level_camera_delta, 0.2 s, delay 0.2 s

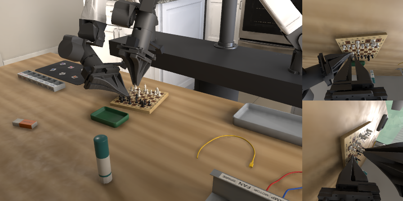R -86 361 784, 55 51 -66, 48 -84 -25, 0. L -54 331 802, -28 86 -42, 88 6 -47, 10. Camera 1159, -1 44 90, 100 3 0

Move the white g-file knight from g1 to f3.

R500500500 L504514500500500497490
